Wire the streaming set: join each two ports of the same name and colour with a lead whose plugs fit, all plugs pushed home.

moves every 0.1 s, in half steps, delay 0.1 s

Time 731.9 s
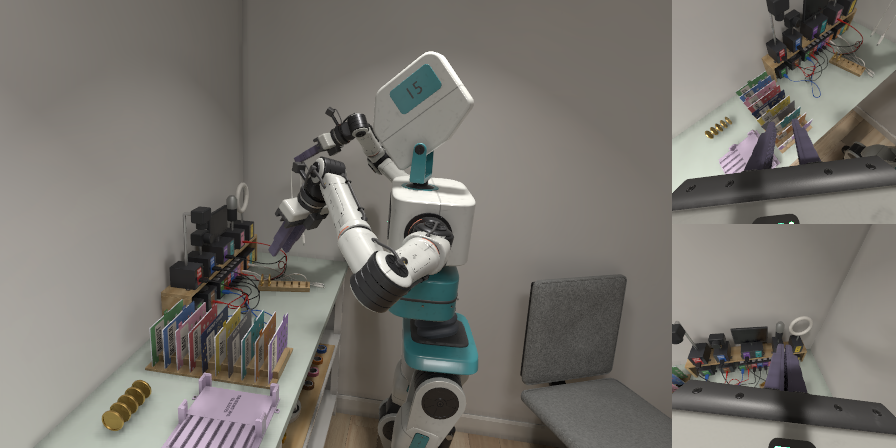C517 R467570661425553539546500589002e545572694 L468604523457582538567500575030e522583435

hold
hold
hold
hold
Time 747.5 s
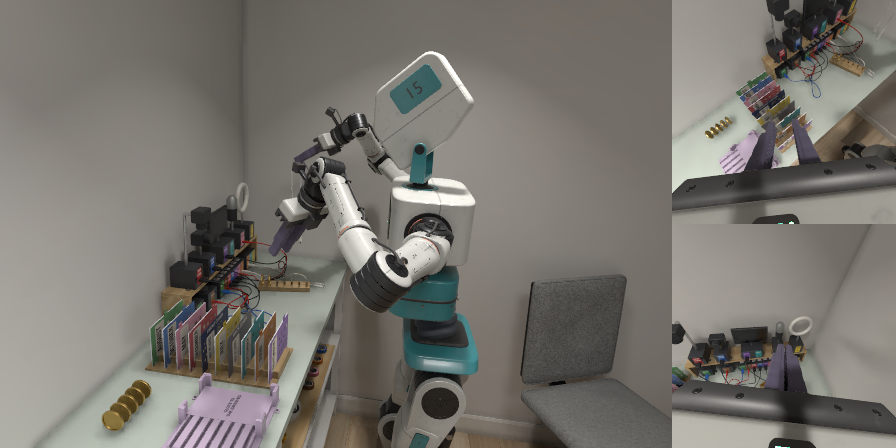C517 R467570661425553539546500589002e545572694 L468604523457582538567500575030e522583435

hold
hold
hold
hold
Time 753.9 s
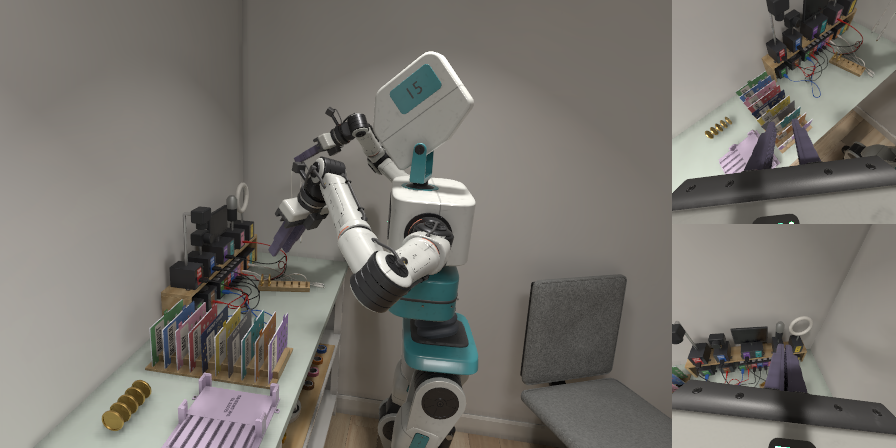C517 R467570661425553539546500589002e545572694 L468604523457582538567500575030e522583435

hold
hold
hold
hold
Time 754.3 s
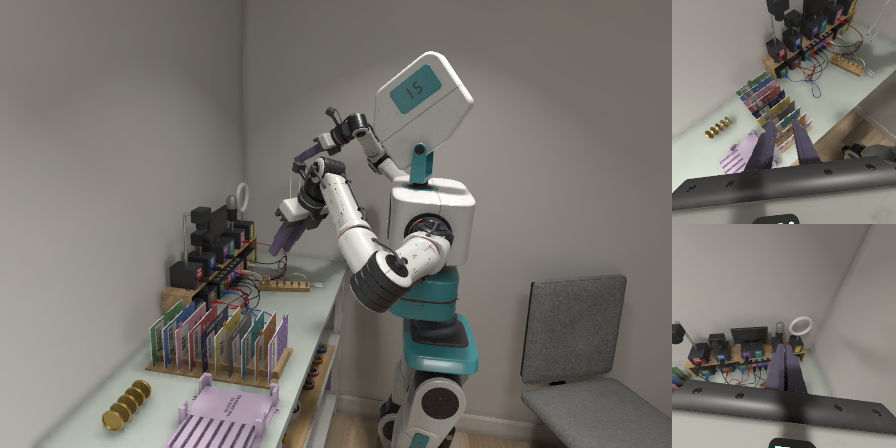C517 R467570661425553539546500589002e545572694 L468604523457582538567500575030e522583435

hold
hold
hold
hold
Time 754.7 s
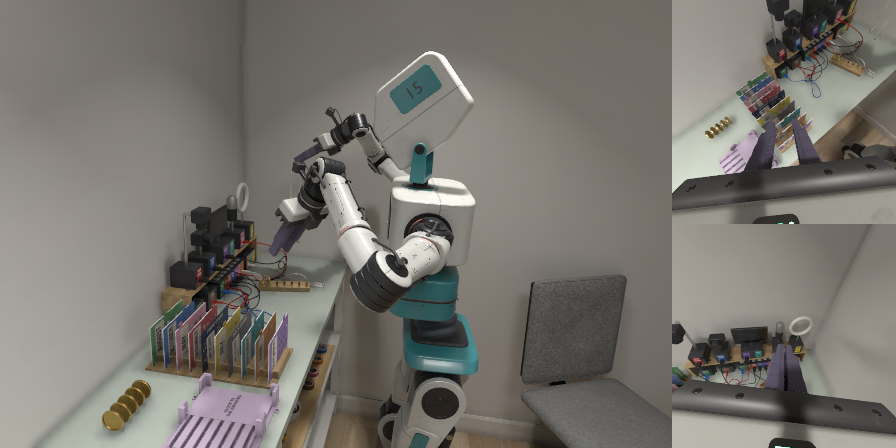C517 R467570661425553539546500589002e545572694 L468604523457582538567500575030e522583435

hold
hold
hold
hold
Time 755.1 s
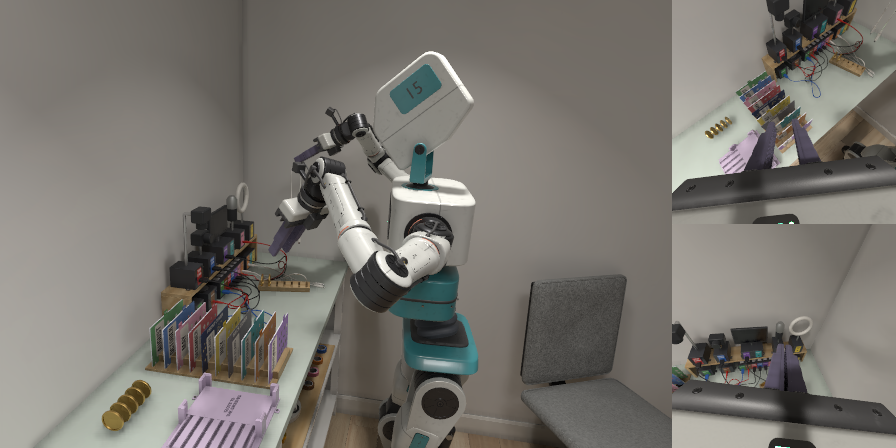C517 R467570661425553539546500589002e545572694 L468604523457582538567500575030e522583435

hold
hold
hold
hold
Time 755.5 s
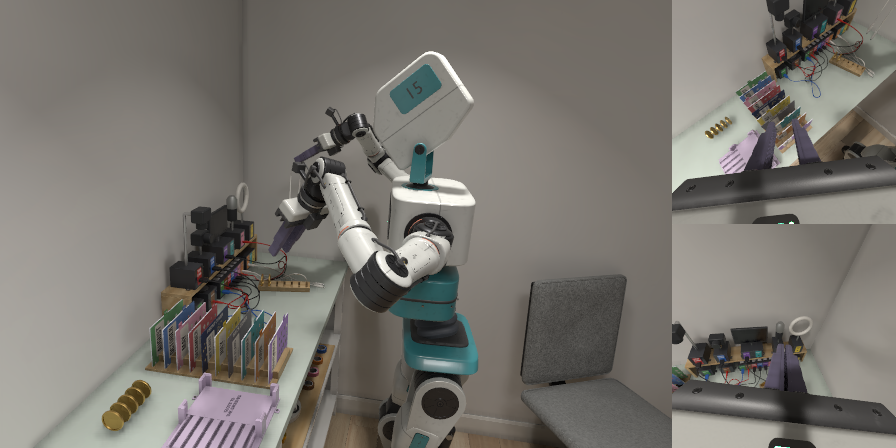C517 R467570661425553539546500589002e545572694 L468604523457582538567500575030e522583435

hold
hold
hold
hold
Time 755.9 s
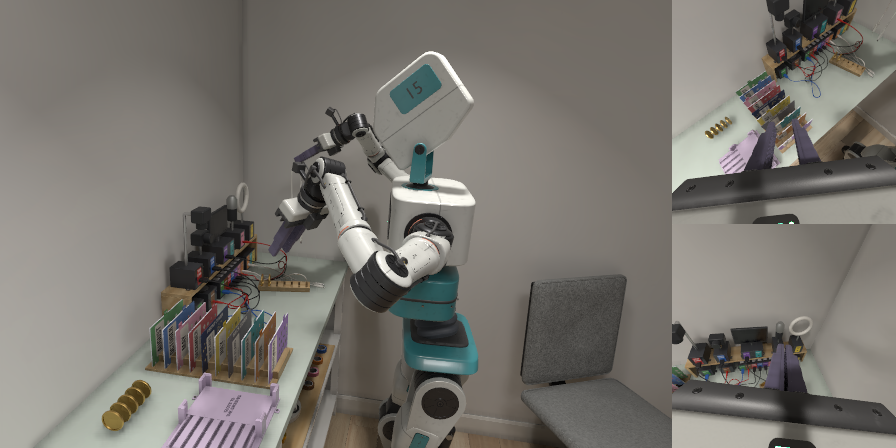C517 R467570661425553539546500589002e545572694 L468604523457582538567500575030e522583435

hold
hold
hold
hold
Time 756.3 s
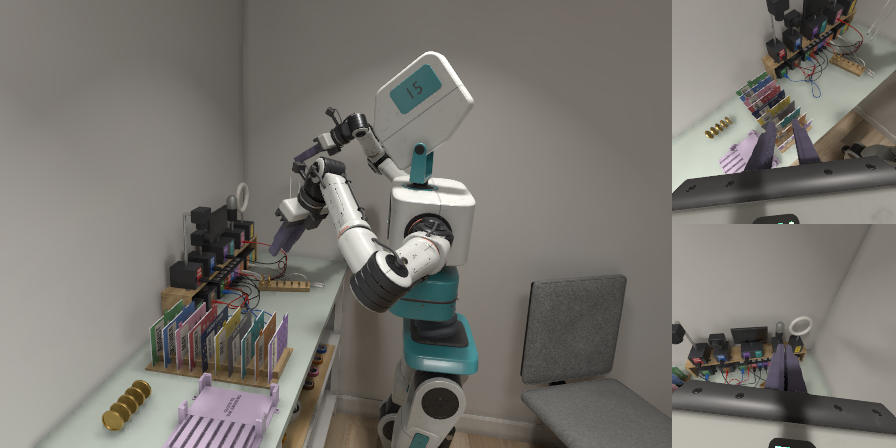C517 R467570661425553539546500589002e545572694 L468604523457582538567500575030e522583435

hold
hold
hold
hold
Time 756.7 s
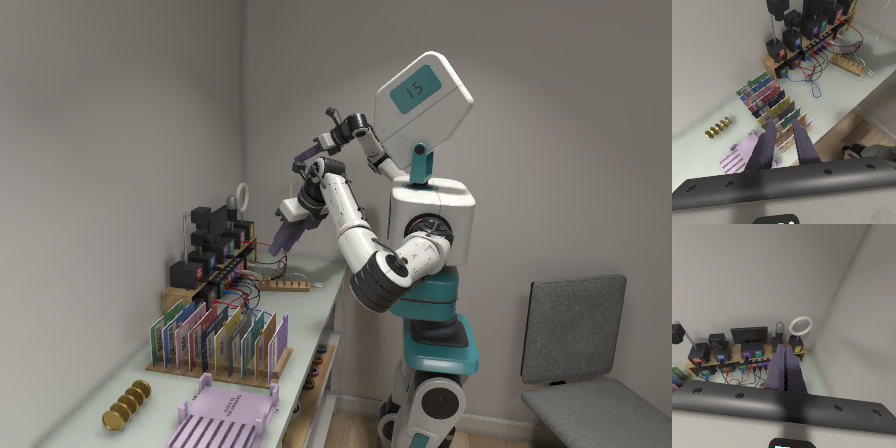C517 R467570661425553539546500589002e545572694 L468604523457582538567500575030e522583435

hold
hold
hold
hold
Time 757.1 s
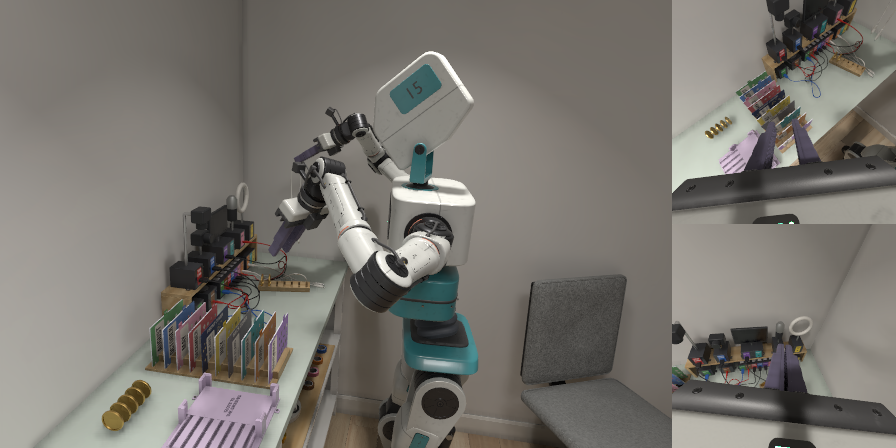C517 R467570661425553539546500589002e545572694 L468604523457582538567500575030e522583435

hold
hold
hold
hold
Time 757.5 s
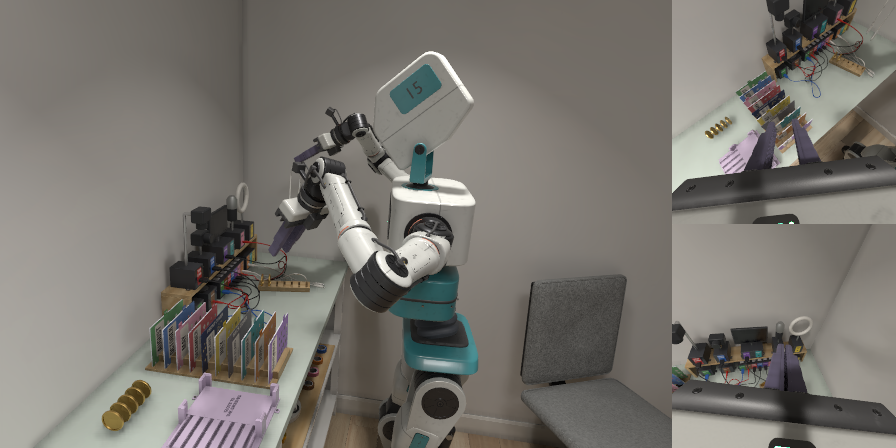C517 R467570661425553539546500589002e545572694 L468604523457582538567500575030e522583435

hold
hold
hold
hold
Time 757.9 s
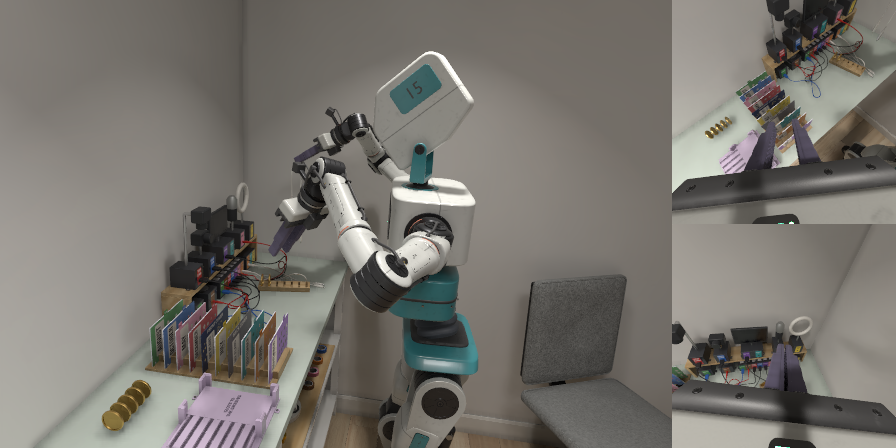C517 R467570661425553539546500589002e545572694 L468604523457582538567500575030e522583435

hold
hold
hold
hold
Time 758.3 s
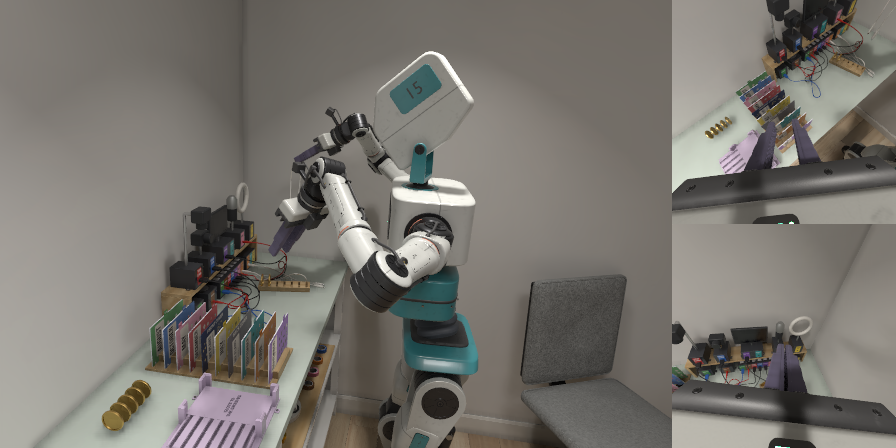C517 R467570661425553539546500589002e545572694 L468604523457582538567500575030e522583435

hold
hold
hold
hold
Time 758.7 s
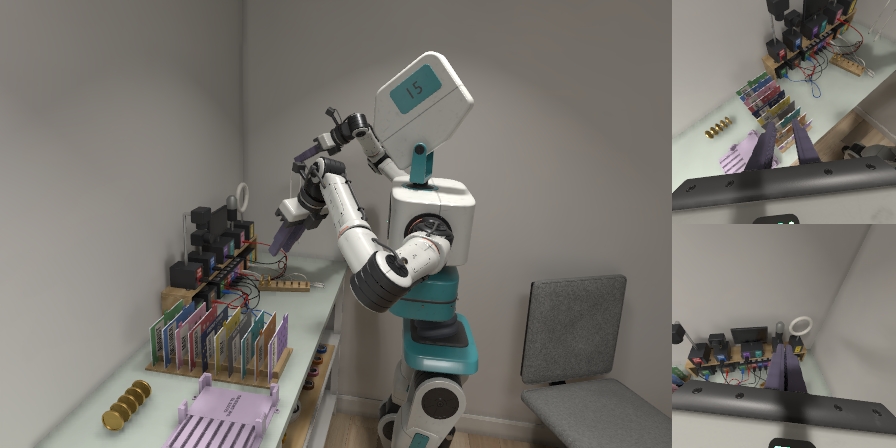C517 R467570661425553539546500589002e545572694 L468604523457582538567500575030e522583435

hold
hold
hold
hold
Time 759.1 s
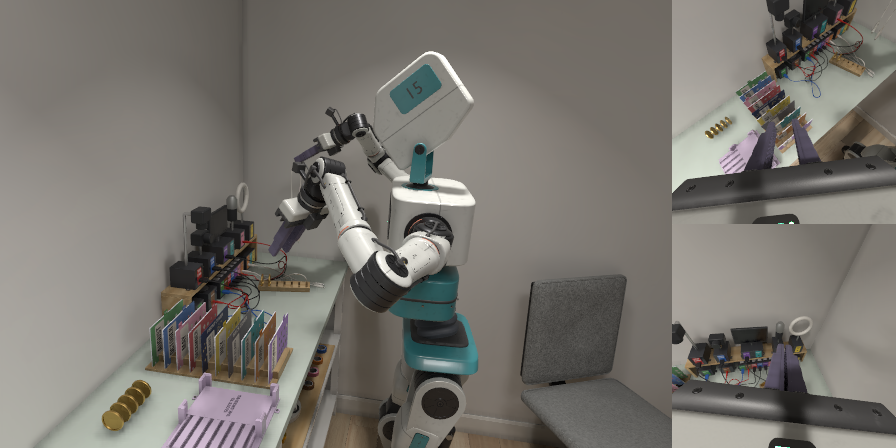C517 R467570661425553539546500589002e545572694 L468604523457582538567500575030e522583435

hold
hold
hold
hold
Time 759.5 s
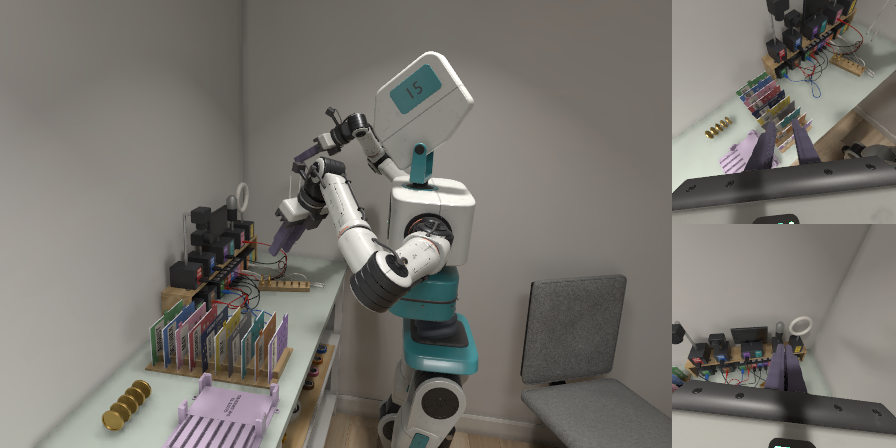C517 R467570661425553539546500589002e545572694 L468604523457582538567500575030e522583435

hold
hold
hold
hold
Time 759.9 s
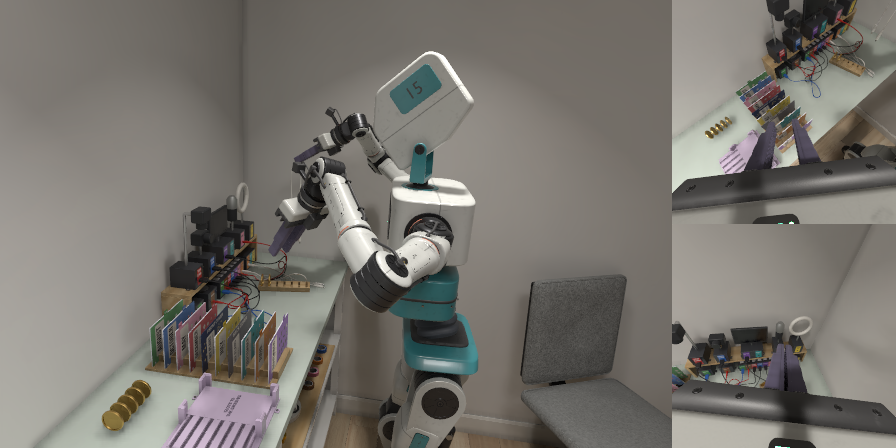C517 R467570661425553539546500589002e545572694 L468604523457582538567500575030e522583435

hold
hold
hold
hold
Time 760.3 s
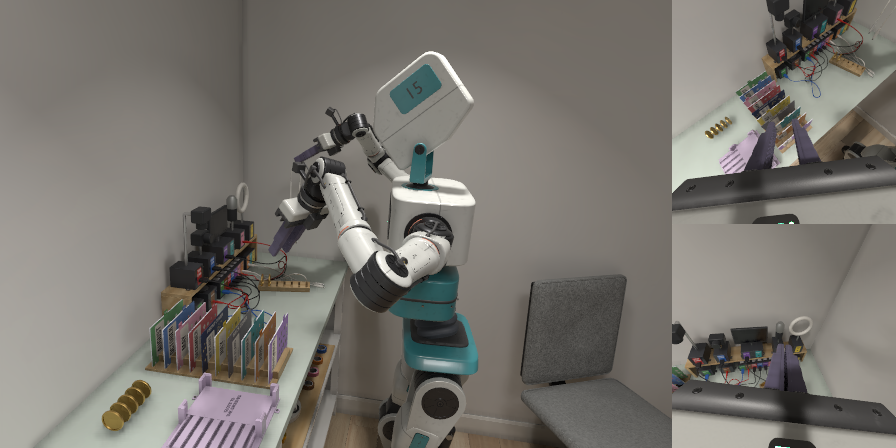C517 R467570661425553539546500589002e545572694 L468604523457582538567500575030e522583435

hold
hold
hold
hold
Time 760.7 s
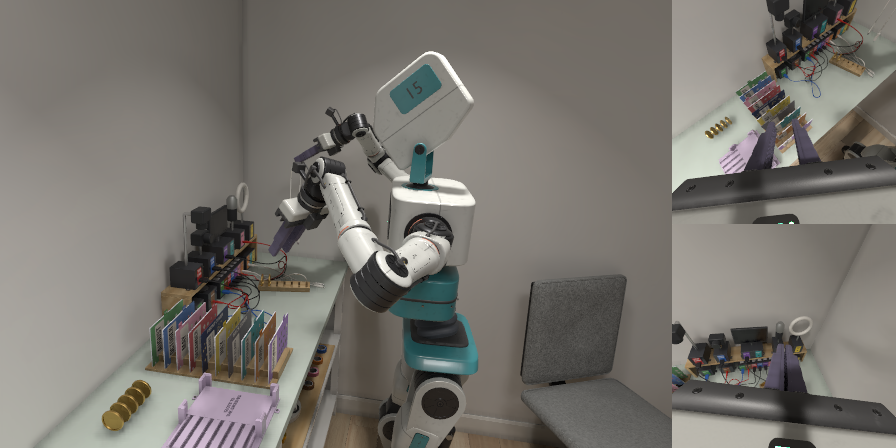C517 R467570661425553539546500589002e545572694 L468604523457582538567500575030e522583435

hold
hold
hold
hold
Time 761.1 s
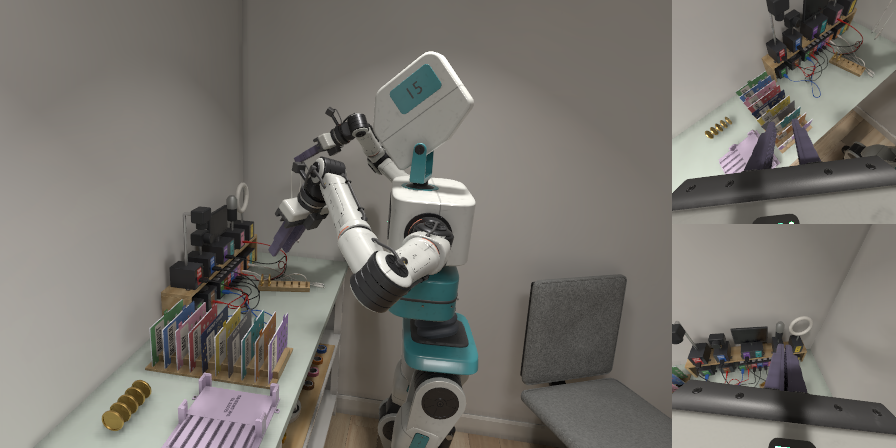C517 R467570661425553539546500589002e545572694 L468604523457582538567500575030e522583435

hold
hold
hold
hold
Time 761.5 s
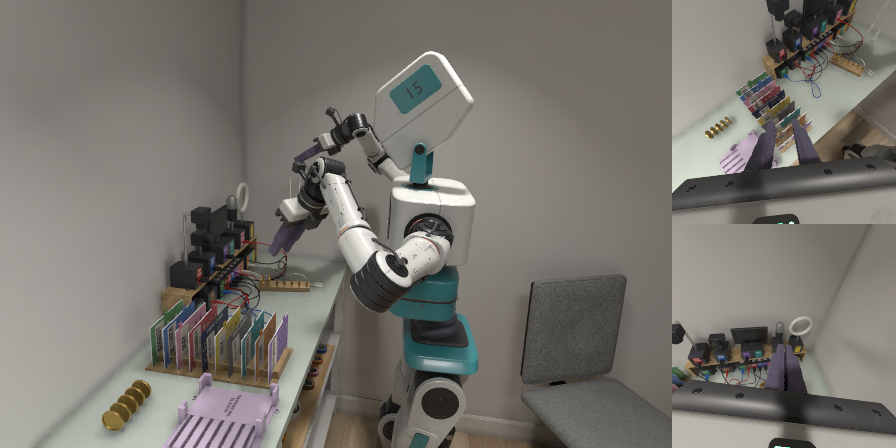C517 R467570661425553539546500589002e545572694 L468604523457582538567500575030e522583435

hold
hold
hold
hold
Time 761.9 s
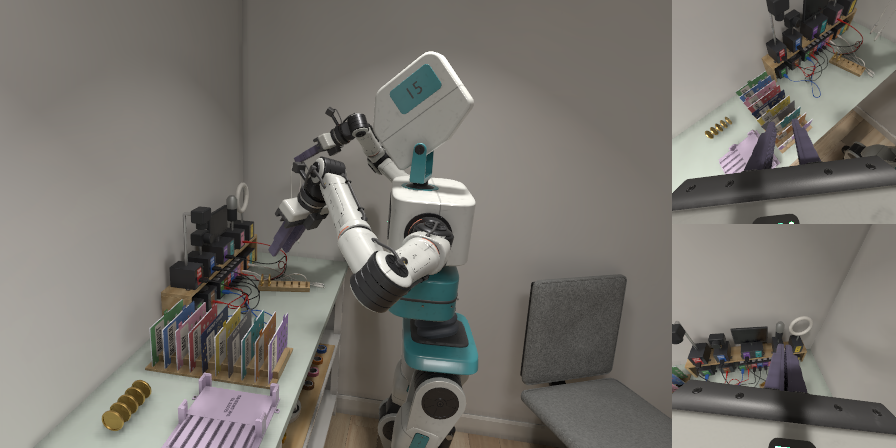C517 R467570661425553539546500589002e545572694 L468604523457582538567500575030e522583435

hold
hold
hold
hold
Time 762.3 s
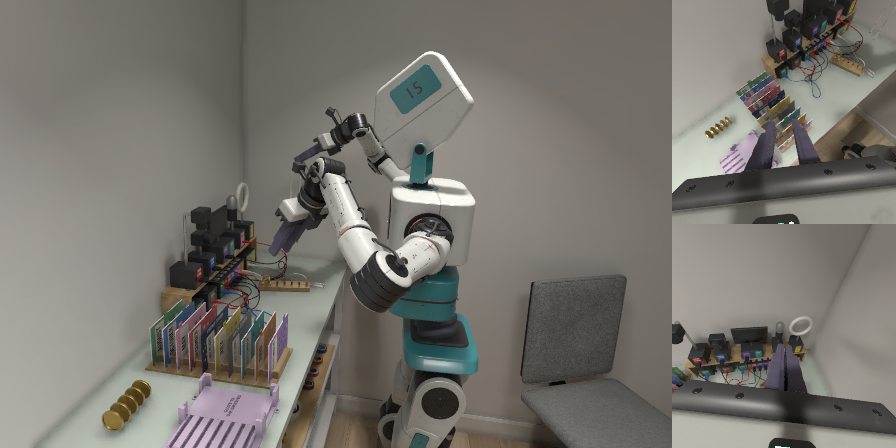C517 R467570661425553539546500589002e545572694 L468604523457582538567500575030e522583435

hold
hold
hold
hold
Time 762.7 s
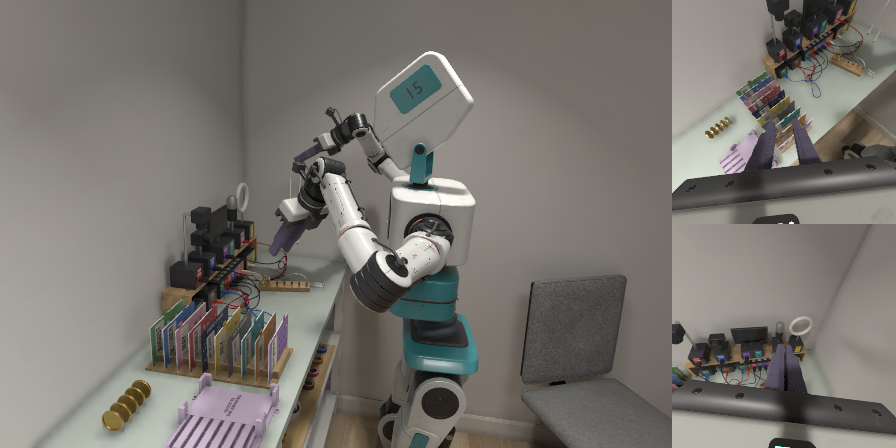C517 R467570661425553539546500589002e545572694 L468604523457582538567500575030e522583435

hold
hold
hold
hold
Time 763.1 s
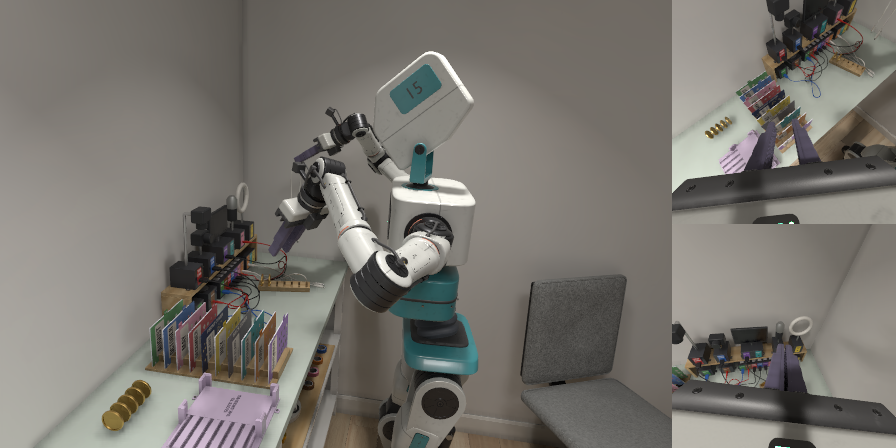C517 R467570661425553539546500589002e545572694 L468604523457582538567500575030e522583435

hold
hold
hold
hold
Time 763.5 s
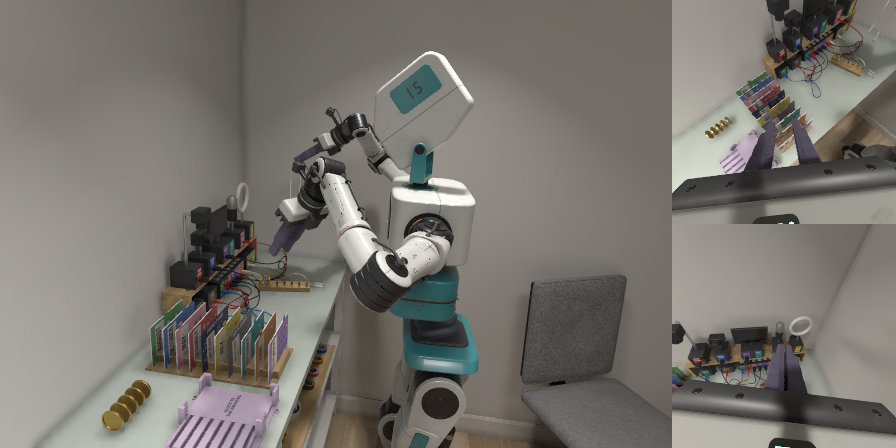C517 R467570661425553539546500589002e545572694 L468604523457582538567500575030e522583435

hold
hold
hold
hold
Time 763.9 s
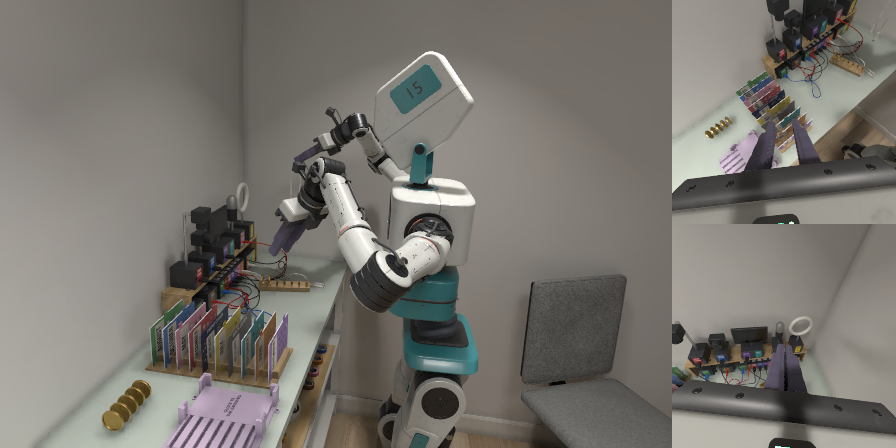C517 R467570661425553539546500589002e545572694 L468604523457582538567500575030e522583435

hold
hold
hold
hold
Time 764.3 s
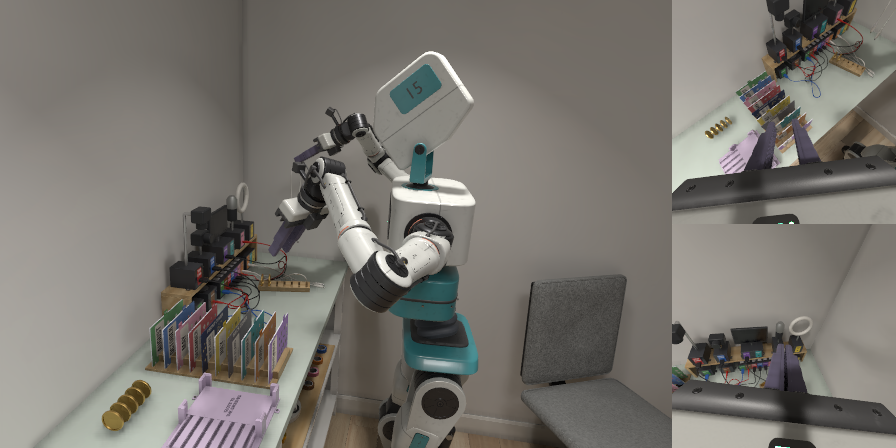C517 R467570661425553539546500589002e545572694 L468604523457582538567500575030e522583435

hold
hold
hold
hold
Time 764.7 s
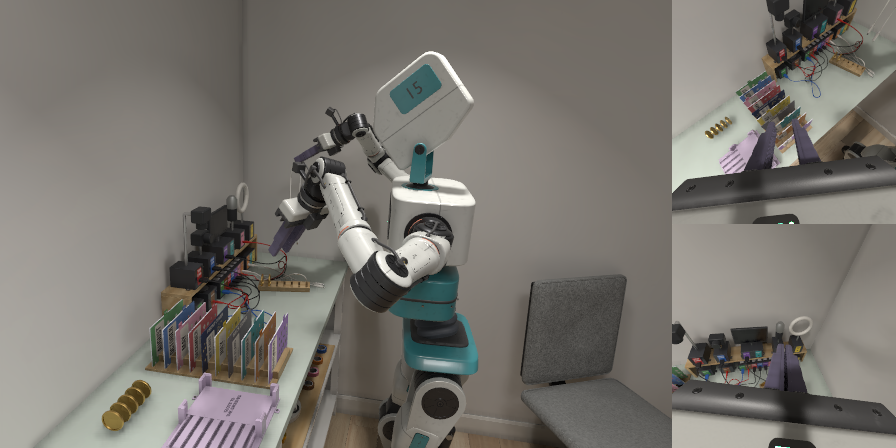C517 R467570661425553539546500589002e545572694 L468604523457582538567500575030e522583435

hold
hold
hold
hold
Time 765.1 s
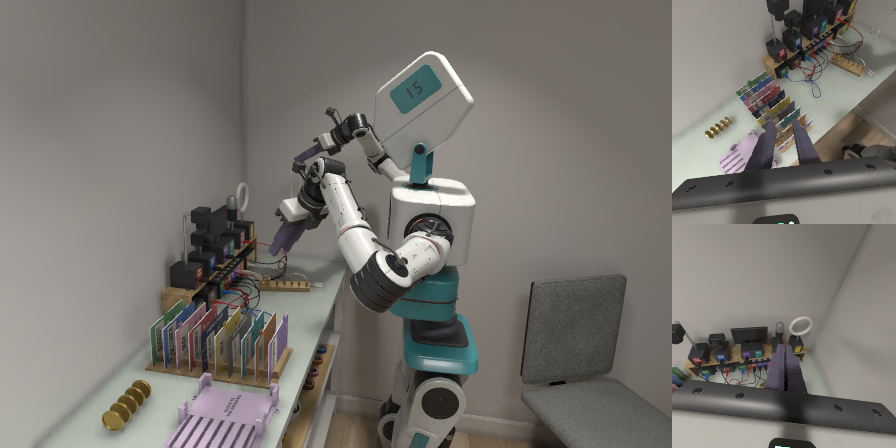C517 R467570661425553539546500589002e545572694 L468604523457582538567500575030e522583435

hold
hold
hold
hold
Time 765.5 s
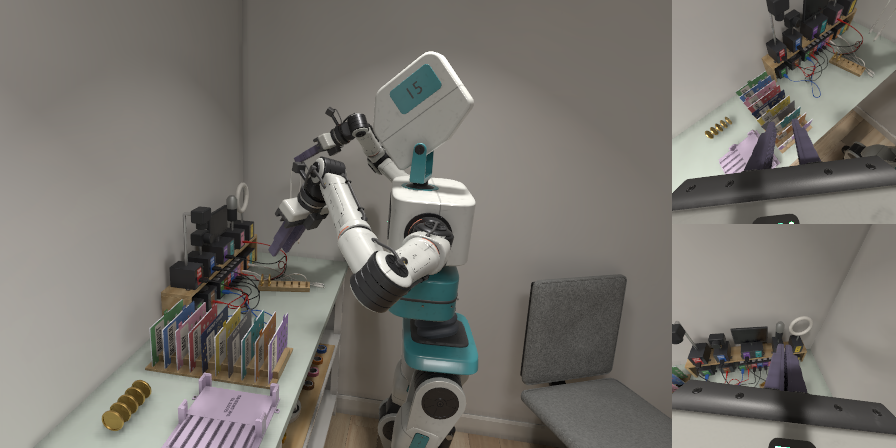C517 R467570661425553539546500589002e545572694 L468604523457582538567500575030e522583435

hold
hold
hold
hold
